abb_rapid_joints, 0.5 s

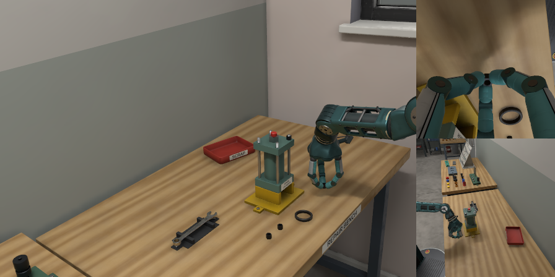R joints -22 3 76 -34 -53 -122, 429 86 47, 0 0 -100, -93 37 0, 7, tips 0 -10 151, 12 7 151, -9 5 152. Torso joints 845. Base. Camera -562 748 729, 87 -28 -41, -33 -94 -7
MoveAbsJ [-21.7,3.1,76.3,-33.7,-53.2,-122.3], vmax, fine, tool0;
g_MoveTo 6.6;
Set_thumb [0.0,-10.0,151.4];
Set_index [12.2,7.1,151.5];
Set_middle [-9.2,5.3,152.0];
Set_torso [845.0];
Set_base [0.0,0.0,0.0];

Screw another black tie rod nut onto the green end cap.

MoveAbsJ [-27.7,6.0,96.0,-36.0,-84.0,-117.1], vmax, fine, tool0;
g_MoveTo 15.5;
Set_thumb [0.0,9.9,138.6];
Set_index [-14.2,-8.6,132.0];
Set_middle [18.2,-10.4,130.6];
Set_base [-0.2,0.0,0.0];
